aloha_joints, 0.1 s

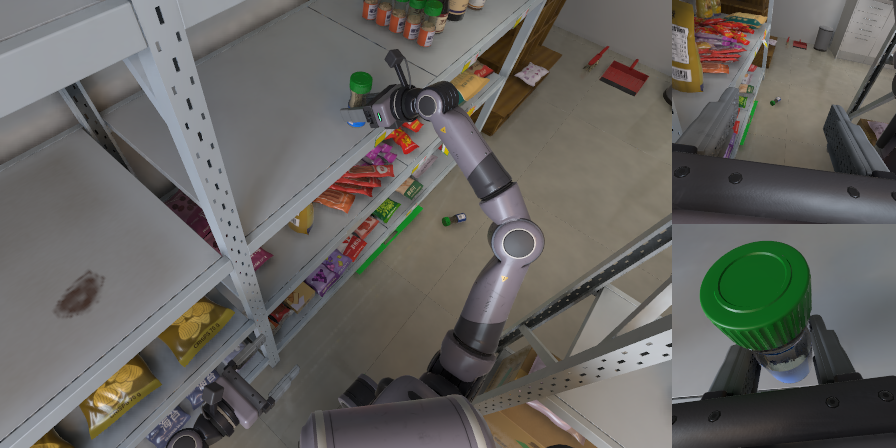R joints -14 137 20 56 -37 59 -13, 546 -501 448, 83 5 -55, 4 -100 -3, 46. L joints 115 45 -105 127 16 9 -92, 336 -36 251, 3 -99 -14, -100 -3 0, 80. Torso joints 9. Camera 162 53 1023, 32 -44 -84, -75 -65 6
[2.002, 0.781, -1.831, 2.221, 0.281, 0.154, -1.598, 0.86, -0.244, 2.392, 0.358, 0.978, -0.638, 1.028, -0.233, 0.49, 0.009]

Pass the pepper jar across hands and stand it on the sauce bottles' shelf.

[2.002, 0.781, -1.831, 2.221, 0.281, 0.155, -1.599, 0.86, -0.389, 2.457, 0.391, 0.843, -0.698, 0.981, -0.129, 0.39, 0.009]
